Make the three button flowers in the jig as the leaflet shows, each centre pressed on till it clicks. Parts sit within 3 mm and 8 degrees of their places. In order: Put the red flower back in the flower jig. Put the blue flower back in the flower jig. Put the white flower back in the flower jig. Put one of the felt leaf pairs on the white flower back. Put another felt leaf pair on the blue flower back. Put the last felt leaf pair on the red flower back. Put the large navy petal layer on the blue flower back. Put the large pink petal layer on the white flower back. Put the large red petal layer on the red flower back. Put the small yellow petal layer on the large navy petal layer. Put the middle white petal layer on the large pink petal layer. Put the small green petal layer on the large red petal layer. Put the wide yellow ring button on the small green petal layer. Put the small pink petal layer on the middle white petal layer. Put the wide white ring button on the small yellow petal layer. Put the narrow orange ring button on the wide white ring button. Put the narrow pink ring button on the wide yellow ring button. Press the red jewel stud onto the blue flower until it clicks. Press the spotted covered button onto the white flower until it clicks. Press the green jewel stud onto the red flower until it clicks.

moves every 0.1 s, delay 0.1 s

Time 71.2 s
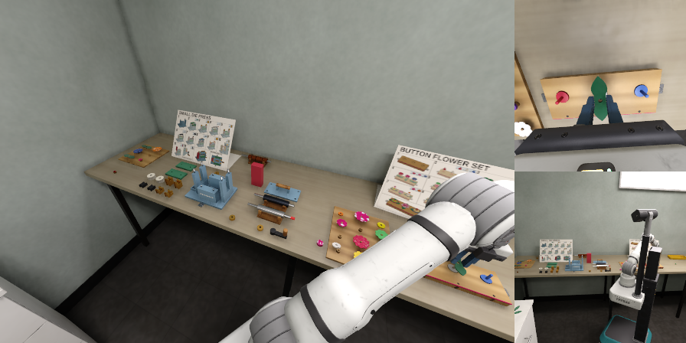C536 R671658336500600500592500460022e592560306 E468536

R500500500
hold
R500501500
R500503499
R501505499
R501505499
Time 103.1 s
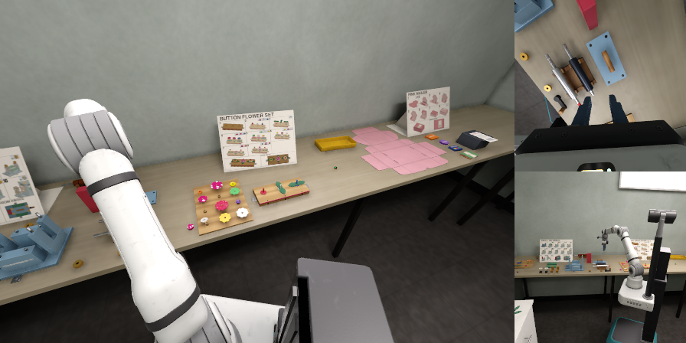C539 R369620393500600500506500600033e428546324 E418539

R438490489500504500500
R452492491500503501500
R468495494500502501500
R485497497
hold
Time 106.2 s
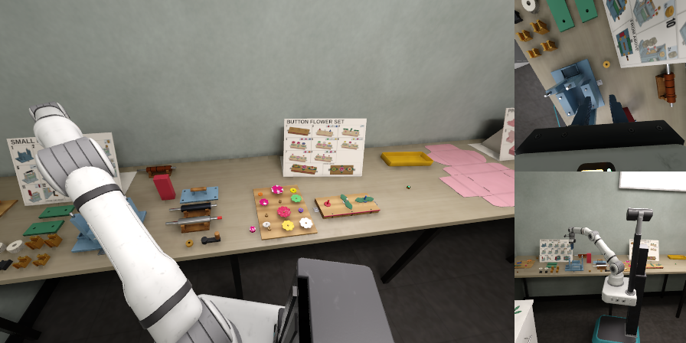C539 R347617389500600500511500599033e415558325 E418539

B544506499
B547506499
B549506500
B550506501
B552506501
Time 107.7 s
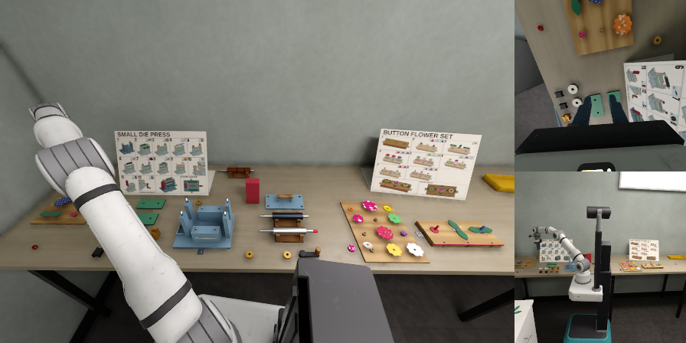C539 R347617389500600500511500599033e415558325 E418539

B550506500
B548506499
B546506499
B544506498
B541506497
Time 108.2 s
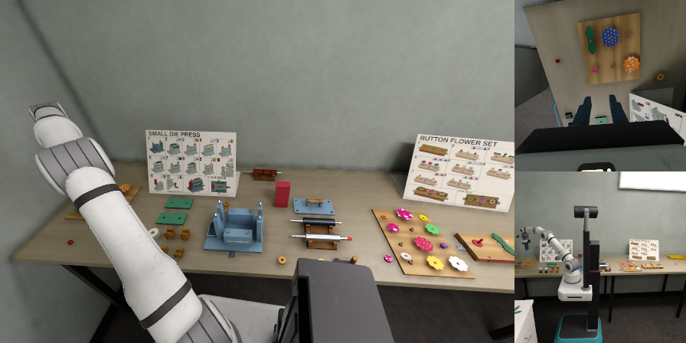C539 R347617389500600500511500599033e415558325 E418539

B539506496
B536507495
B532507494
B529507493
B525507491
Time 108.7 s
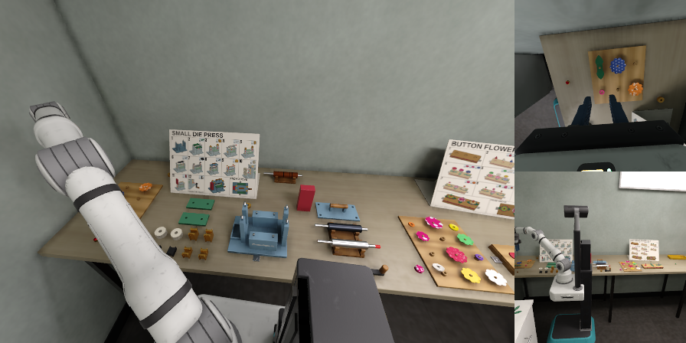C539 R347617389500600500511500599033e415558325 E418539

B522507490
B518507490
B514507491
B510507492
B506507492
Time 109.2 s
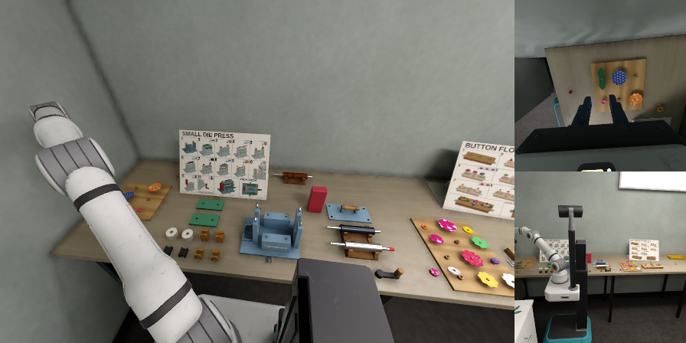C539 R347617389500600500511500599033e415558325 E418539

hold
hold
hold
hold
hold
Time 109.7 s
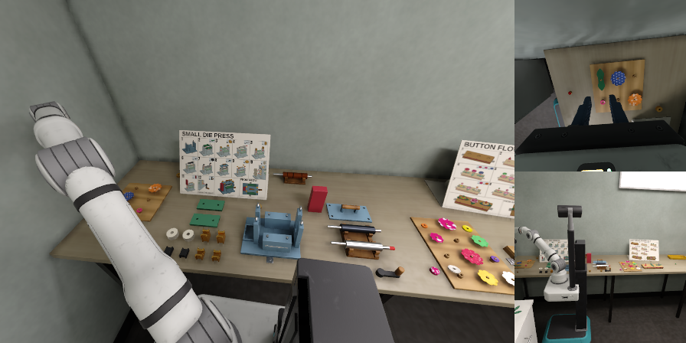C539 R347617389500600500511500599033e415558325 E418539

hold
hold
hold
R501514500 B500500500
R502530500
R504549500
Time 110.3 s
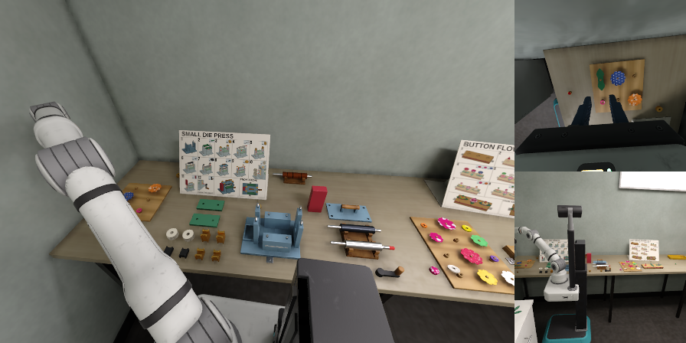C539 R347620389500600500511500599033e415558325 E418539

R504558500
R505563500
R504562500
R503550499
R502535499
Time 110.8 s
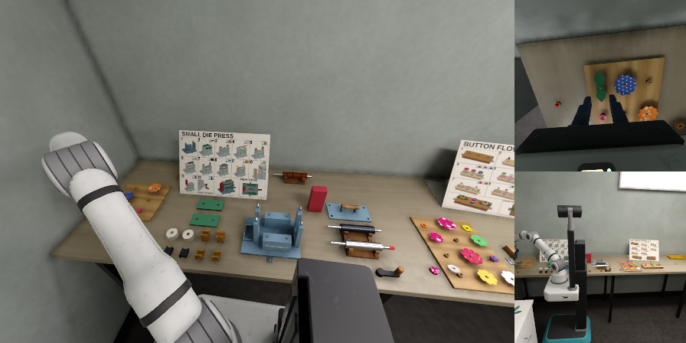C539 R349650389500600500511500599033e413563328 E418539

R500517500
R500507500500499500500
hold
hold
hold
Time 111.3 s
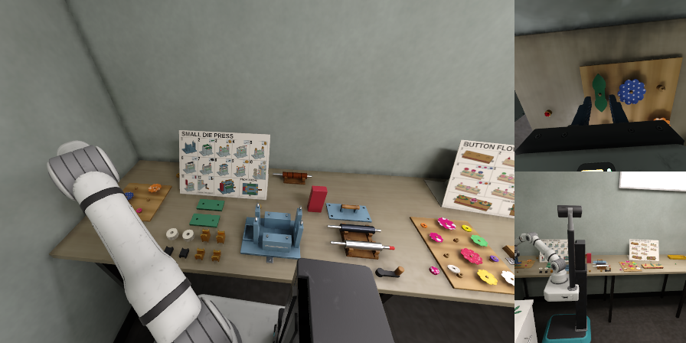C539 R349657389500600500510500600033e412565329 E418539

R501511500
R502521500
R502522499
R500513500
hold
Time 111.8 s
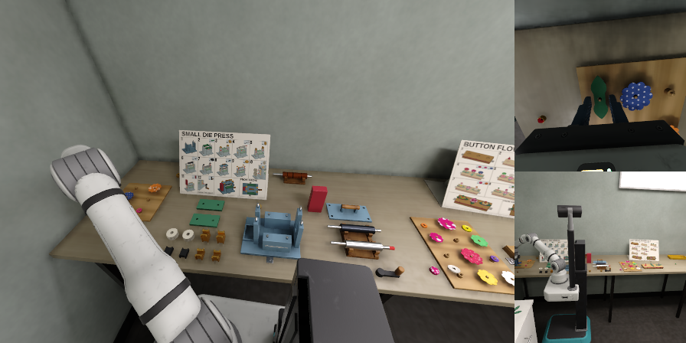C539 R350664389500600500510500600033e411568330 E418539

R500502500
R500500500
R500500500500500500483
R500500500
hold
hold
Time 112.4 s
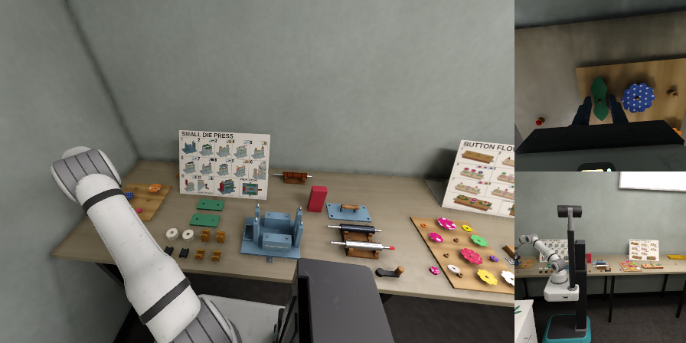C539 R350665389500600500510500600024e411568330 E418539

hold
hold
R500500500500500500493
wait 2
R501486500
R504472501
R519462502501498500500
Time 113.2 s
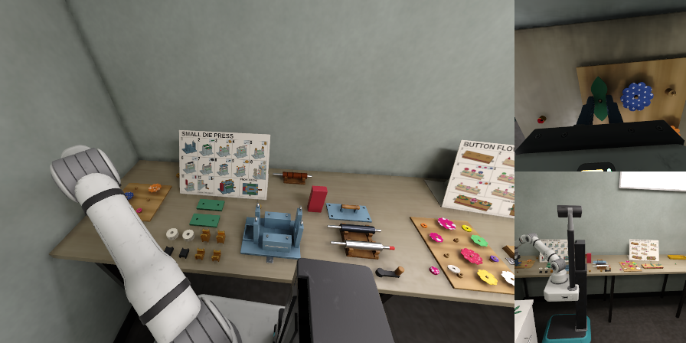C539 R350660389500600500510500600022e412565329 E418539

R537464505500496500500
R554474507500496500500
R563487508500496500500
R567495508500496500500
R568496509499496500500
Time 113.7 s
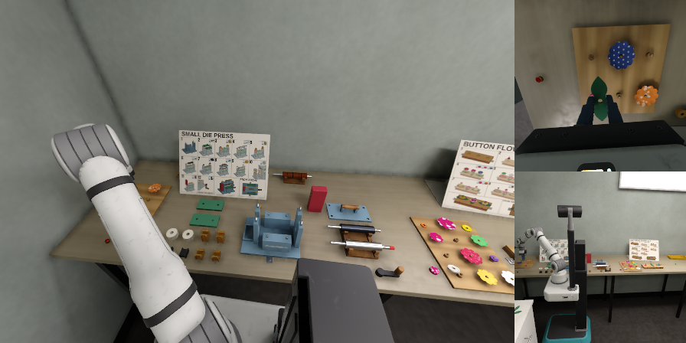C539 R376649392499600501503499600022e428549327 E418539

R568495509499497499500
R568496508500497499500
R568495508500497499500
R568495508500496500500
R568496509500496500500
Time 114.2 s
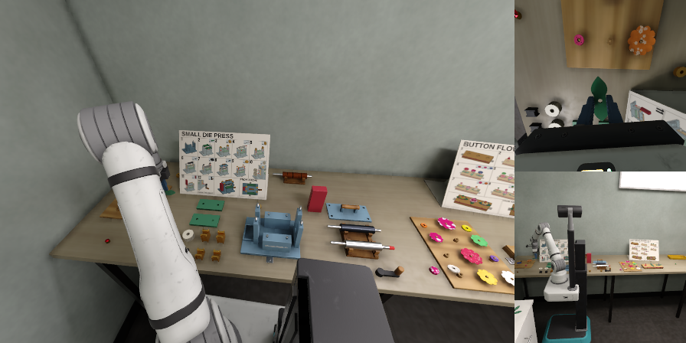C539 R411647397499600500497500600022e446539326 E418539

R568496509500497499500
R568495509500497499500
R567495509500497499500
R567496509500496500500
R567496508500496500500
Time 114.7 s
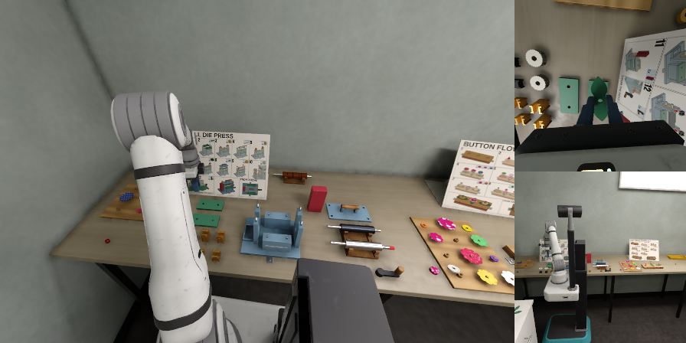C539 R445644401499600500491500600022e462535326 E418539

R568496509500497499500
R568495509500497499500
R567496509500496499500
R567496509501496500500
R567496509501497500500
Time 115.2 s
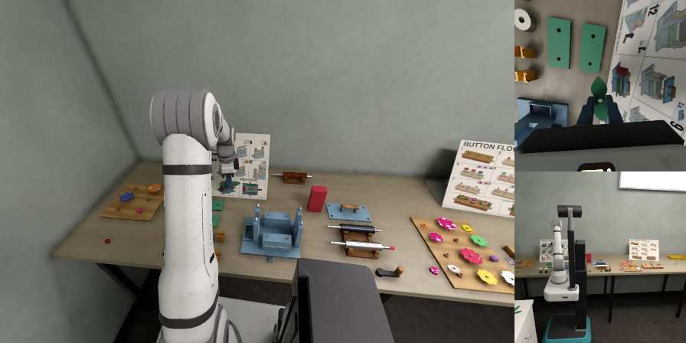C539 R479642406499600500484500599022e476535327 E418539

R568496509500497499500
R568496509500497499500
R567496509500496499500
R567496509500496500500
R567496509500496500500
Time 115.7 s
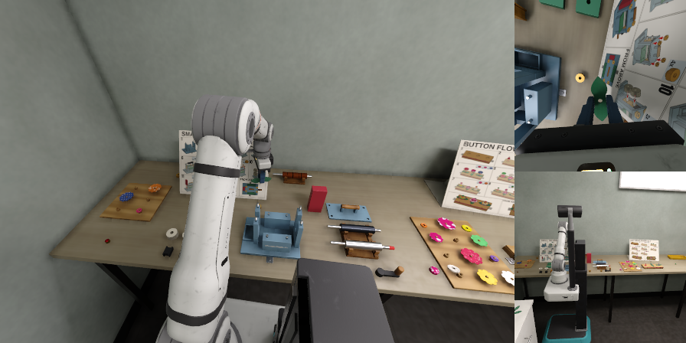C539 R514640410499600500478500598022e491539331 E418539

R568496509500497499500
R568496508500497499500
R567496509500497499500
R567496509501497500500
R565496509501497500500
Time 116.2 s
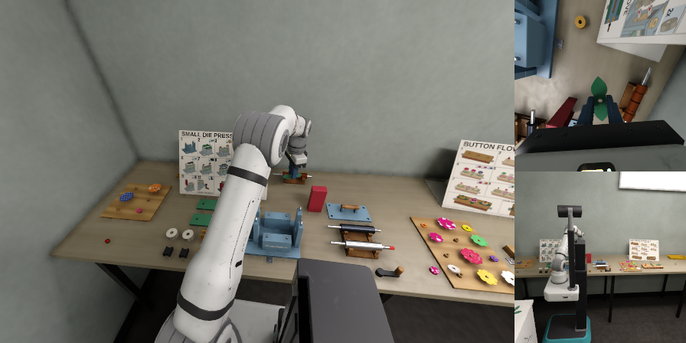C539 R548638415500600500473500596022e508550336 E418539

R561497508500497500500
R547498506500497499500
R532498504
R515498502
hold
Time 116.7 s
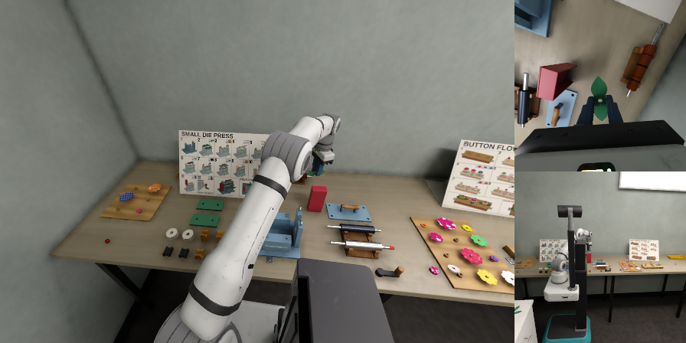C539 R569637417500600500469500595022e519563341 E418539

hold
hold
hold
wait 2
B498500499
B494500497
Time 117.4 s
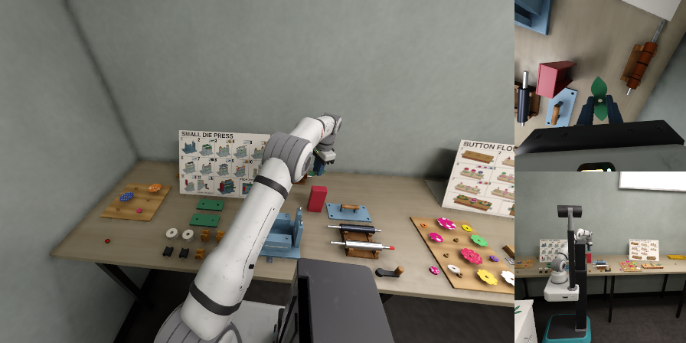C539 R569637418500600500469500595022e520563341 E418539

B489500494
B484500490
B479500486
B474501483
B470501480
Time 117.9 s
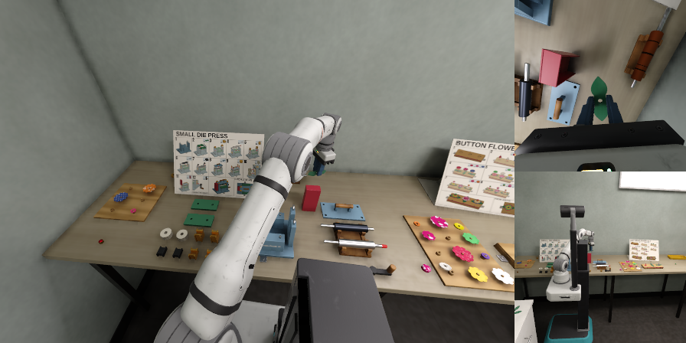C539 R569637418500600500469500595022e521563340 E418539

R501500499 B466502478
B462502477
B458503477
R501500500 B455503477
B453504477
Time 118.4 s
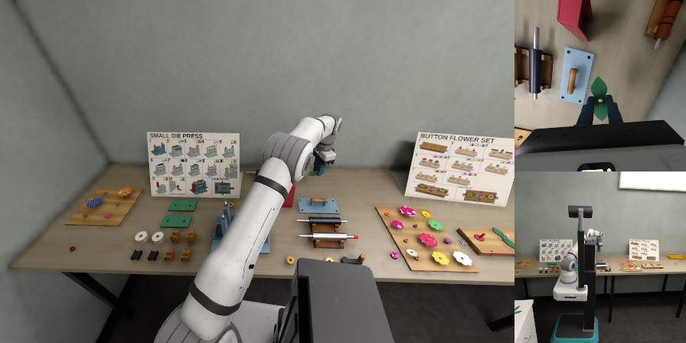C539 R569637417500600500469500595022e523563340 E418539

B450504479
B448505480
B446505480
B446506480
B444506481
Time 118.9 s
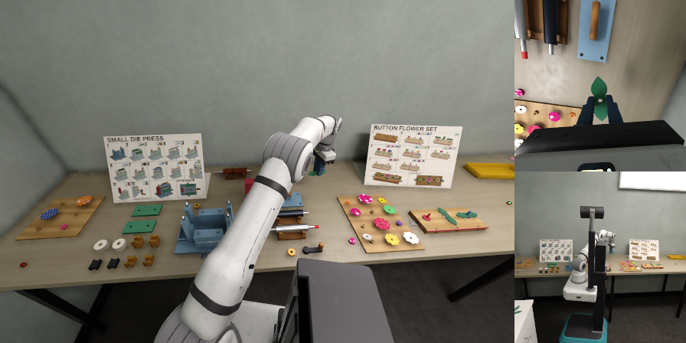C539 R569637417500600500469500595022e523563340 E418539

B444507480
B444507481
R499500500 B445507482
B446508484
B448508485
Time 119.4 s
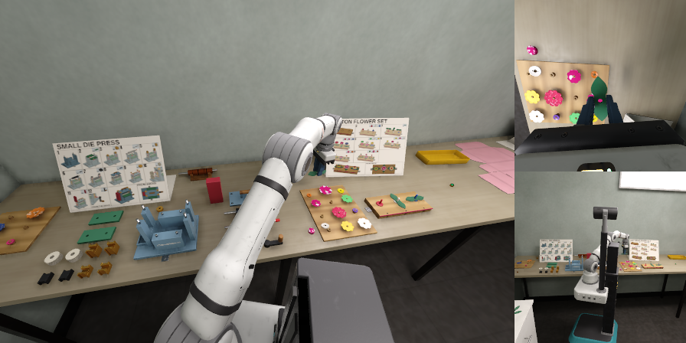C539 R569637417500600500469500595022e523563340 E418539

B449509486
B451509488
B454510490
B457510491
B461510494
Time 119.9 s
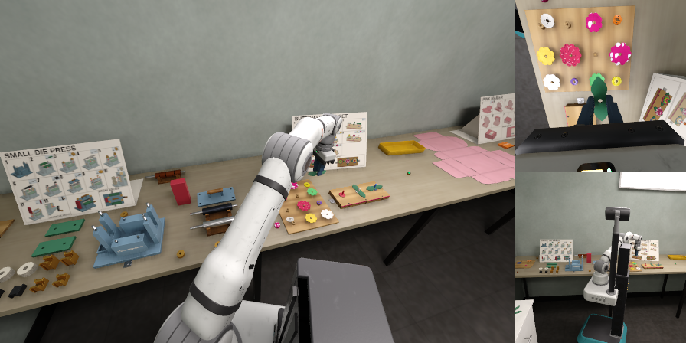C539 R569637417500600500469500595022e522563340 E418539

B464511497
B468511500
B472512502
B477512504
B481513507
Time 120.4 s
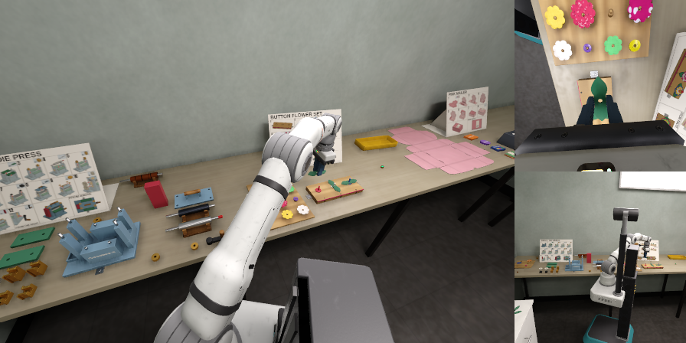C539 R569637417500600500469500595022e520563340 E418539

B486513510
B491513510
hold
hold
hold
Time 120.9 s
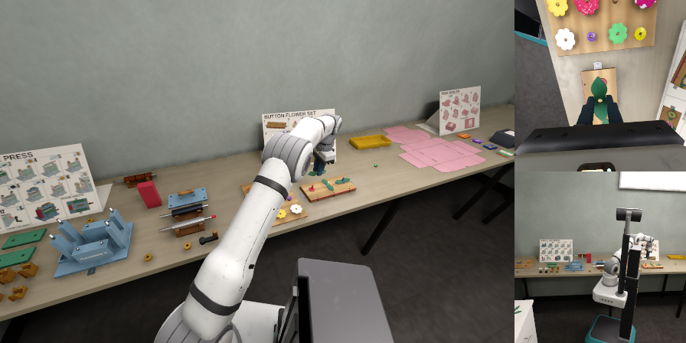C539 R569637417500600500469500595022e519563341 E418539

hold
hold
hold
hold
hold
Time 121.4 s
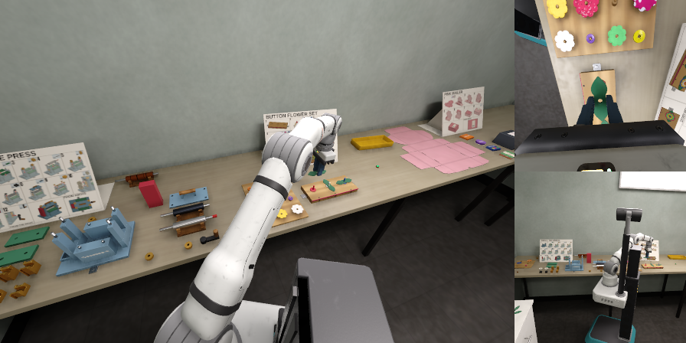C539 R569637417500600500469500595022e519563340 E418539

R500510500 B500500500
R500521501
R499533501
R502537502
R502534500
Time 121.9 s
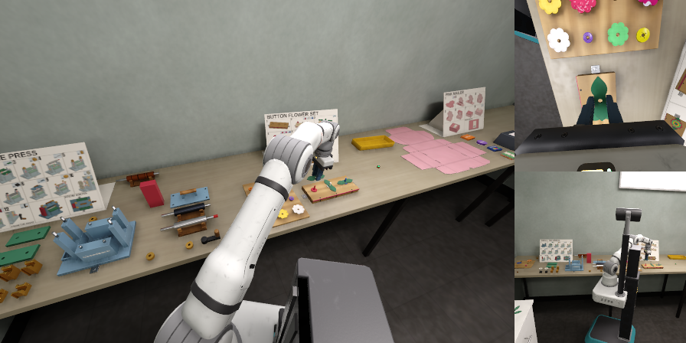C539 R569648418500600500469500595022e520566343 E418539

R500524501
R500512500
hold
R500500500
hold
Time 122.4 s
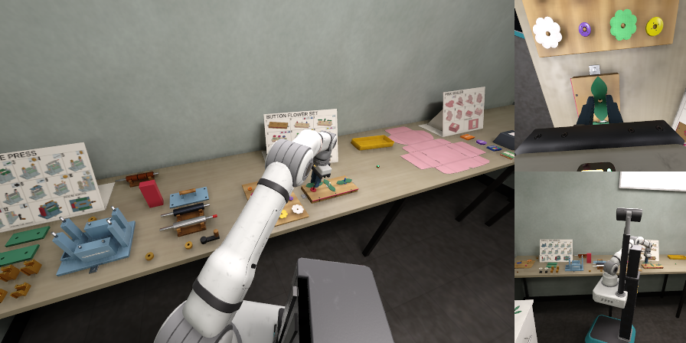C539 R570655418500600500469500595022e521569344 E418539

hold
R500501500
R501503499500499500500
R501505499
R500505500500499500500
R499505500
R500506500
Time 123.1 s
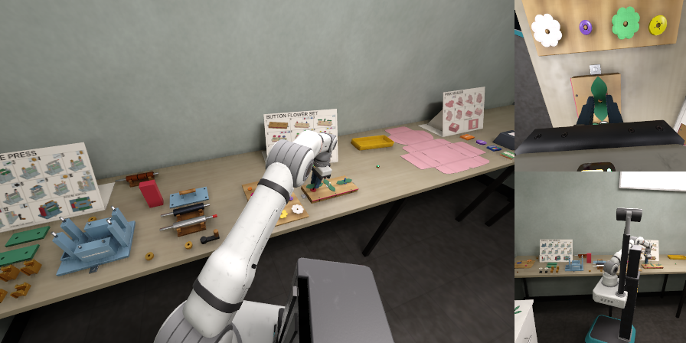C539 R570657418500600500468500595022e522569344 E418539

R500507500
R500506500
R500506500
R500506500
R500506500
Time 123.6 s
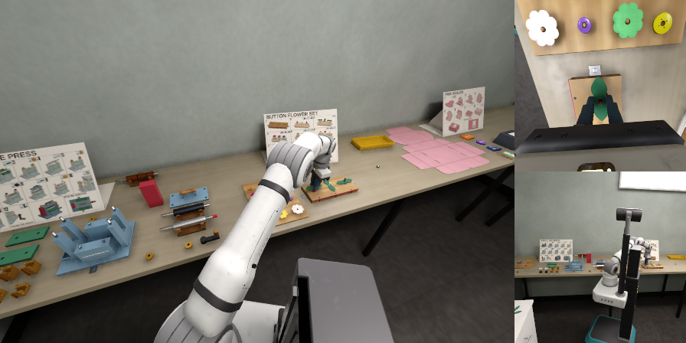C539 R570660418500600500468500595022e522571344 E418539

R499505500
R500505500
R500505500
hold
R500500500500500500510
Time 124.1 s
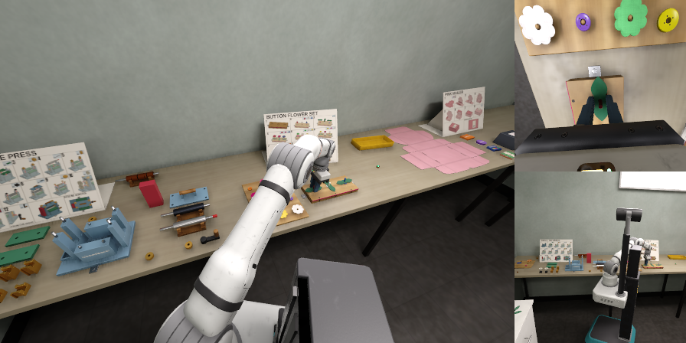C539 R570663418500600500468500595022e522572345 E418539

R500500500500500500508
hold
hold
hold
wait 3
R500486500
